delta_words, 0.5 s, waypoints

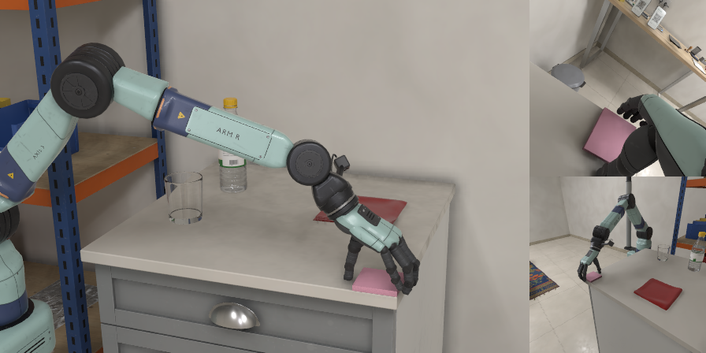R 181 581 1223, 3 100 6, 93 -1 -36, 90, tips 15 -7 124, 21 98 125, 4 98 125, -12 98 122, -27 92 108. Camera 1489, -1 31 95, 100 2 0

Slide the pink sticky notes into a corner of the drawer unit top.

R left 10 up 54 away 3 tipaway 0 open 6t500493499i500507499m500508500r500509500l499513494
